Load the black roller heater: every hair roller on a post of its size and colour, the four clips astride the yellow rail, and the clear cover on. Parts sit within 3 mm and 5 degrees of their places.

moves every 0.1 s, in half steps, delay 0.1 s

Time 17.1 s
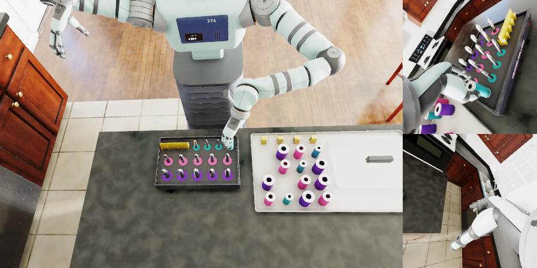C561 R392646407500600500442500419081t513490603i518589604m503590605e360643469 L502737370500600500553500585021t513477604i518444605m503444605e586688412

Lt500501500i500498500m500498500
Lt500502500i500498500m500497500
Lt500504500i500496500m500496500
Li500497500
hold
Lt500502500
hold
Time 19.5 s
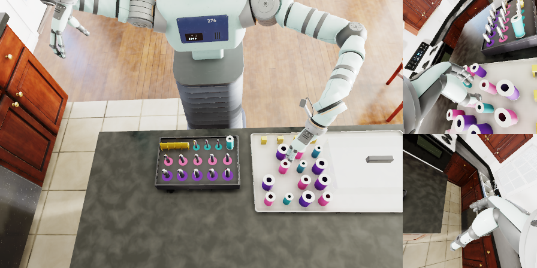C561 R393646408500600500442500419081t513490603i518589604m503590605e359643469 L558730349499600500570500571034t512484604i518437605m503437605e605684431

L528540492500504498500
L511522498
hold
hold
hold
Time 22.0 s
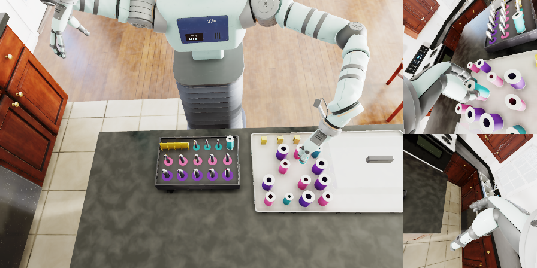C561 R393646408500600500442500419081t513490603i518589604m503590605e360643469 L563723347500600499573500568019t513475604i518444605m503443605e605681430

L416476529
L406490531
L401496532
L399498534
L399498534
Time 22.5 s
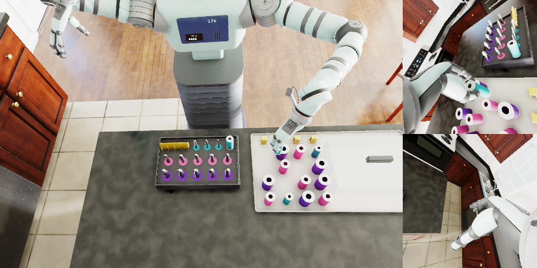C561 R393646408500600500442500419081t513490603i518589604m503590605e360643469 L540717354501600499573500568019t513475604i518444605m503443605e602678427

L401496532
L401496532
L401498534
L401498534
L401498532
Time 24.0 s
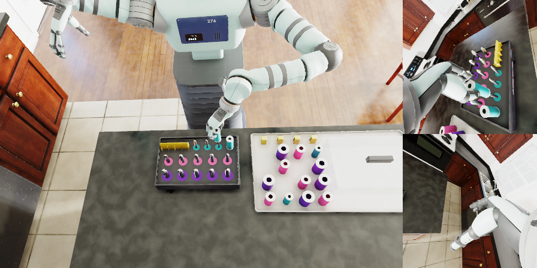C561 R392646408500600500442500419081t513490603i518589604m503590605e360643469 L491721370500600500573500568019t513475604i518444605m503443605e580678407

L503538505
L504546503
L504550503
L502544502
L502534502
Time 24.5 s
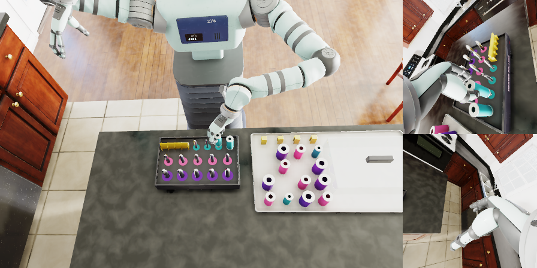C561 R392646407500600500442500419081t513490603i518589604m503590605e360643469 L492732370500600500572500569019t513475604i518444605m503443605e580686408

L502522502t501494499i499504499m500502500
Lt500499500i500501500m500501500
Lt500501500i500499500m500499500
Lt500501500i500498500m500498500
Lt500502500i500498500m500497500
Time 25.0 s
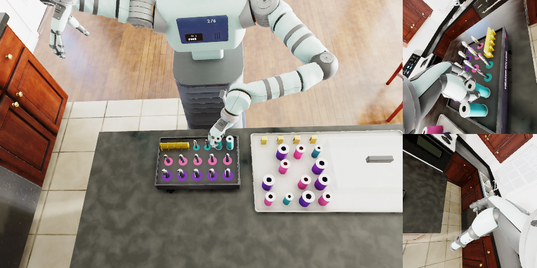C561 R392646408500600500442500419081t513490603i518589604m503590605e360643469 L492738370500600500572500569022t513477604i518442605m503443605e580689408

Lt500502500i500497500m500497500
L502498502t500503500i500497500
Lt500504500
Lm500499500
Lt500503500
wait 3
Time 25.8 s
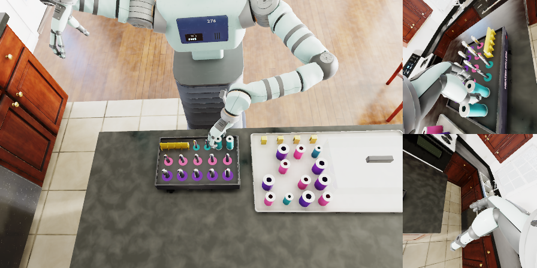C561 R392646408500600500442500419081t513490603i518589604m503590605e360643469 L492738370500600500572500569031t512483604i518439605m503439605e580689408

L502470502
L506446499t500501500i500499500m500498500
L523450484500496500500
L542464464500488500500
L561480447500478500500
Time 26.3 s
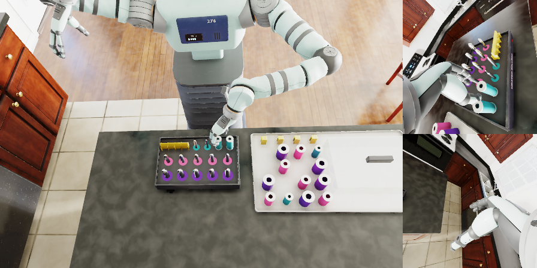C561 R392647408500600500442500419081t513490603i518589604m503590605e360643469 L495729367500600500571500571033t512483604i518438605m503437605e581684408

L576492435500472500500
L580498430500470500500
L580498430500470500500
L580496432498470500500
L580496432498468500500
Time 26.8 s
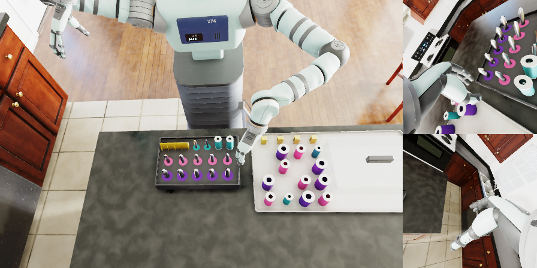C561 R393646407500600500442500419081t513490603i518589604m503590605e360643469 L516728348500600501549500587034t512483604i518438605m503437605e587682412

L578496432498468500500
L579498430498470500500e493496495
L579502430498470500500
L576506432498468498500
L569518440498470498500
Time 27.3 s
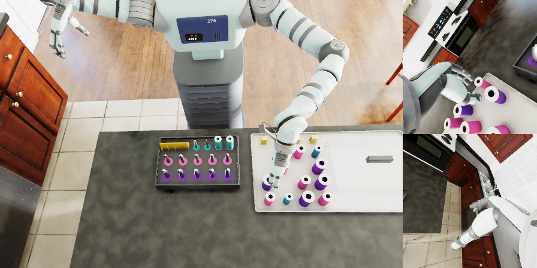C561 R393646407500600500442500419081t513490603i518589604m503590605e360643469 L538728328499600500521500598034t512484604i518438605m503437605e587682412

L559528449498474500500
L540536466498482500500
L519538483498490498500
L507524493498494498500
hold
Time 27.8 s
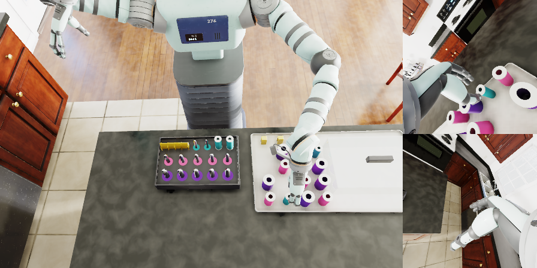C561 R393646407500600500442500419081t513490603i518589604m503590605e360643469 L549738317500600500503500600034t512484604i518438605m503437605e581687408

L499498504
hold
L500500502
L500510502
L500524502
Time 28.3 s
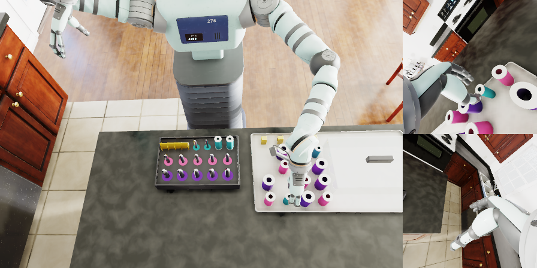C561 R392646408500600500442500419081t513490603i518589604m503590605e360643469 L549739317500600500503500600034t512484604i518438605m503437605e581687408

L500530502500502502500
L500530502t500497500i500503500m500503500
L500520502500500500500t500492500i500509500m500508500
L501510504t500496500i500504500m500504500
Lt501495499i500503499
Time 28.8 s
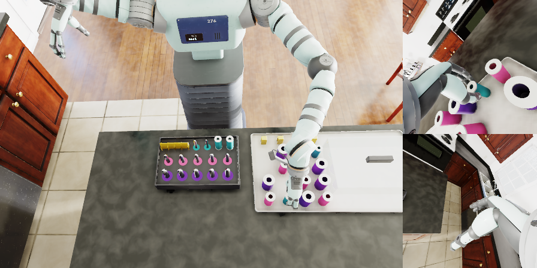C561 R393646407500600500442500419081t513490603i518589604m503590605e360643469 L549746317500600500503500600024t512479604i518443606m503442605e580692408

L500498502t501490498i499505498m501502499
L500498502t501491498
Lt500495499i500504499m500501499
Lt501495499i500505499m500501500
Lt501493499i500506499m500502500
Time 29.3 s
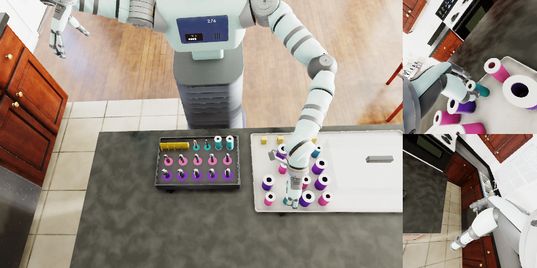C561 R392646407500600500442500419081t513490603i518589604m503590605e360643469 L549747317500600500503500600021t512476604i518443605m503443604e580692408

L502480502t501493498
L502450502t501491498i500507499m500503499
L500424502
L499406504500502500500t501491498i499508498m500503499
L492406509500508500500e504452501
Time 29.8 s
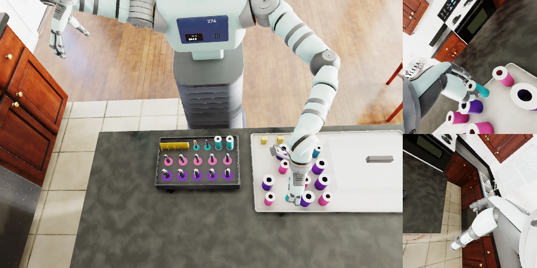C561 R393646407500600500442500419081t513490603i518589604m503590605e360643469 L549735317500600500503500600020t512476604i518444605m503443605e581688408

L481418517500512500500
L465438529500512500500
L448458542500514500500t501489497m500503499
L437476552500516500500t501488497i500508498
L425488559502518500500t501487496i500509497m500504499
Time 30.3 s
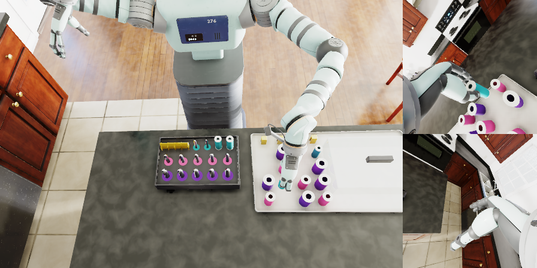C561 R392646407500600500442500419081t513490603i518589604m503590605e360643469 L540718325500600499515501599020t512476604i517444605m503444605e584677410

L420496564502518500500
L419498564500518502500
L419498564502518502500
L418498566502518500500
L418498566502518500500
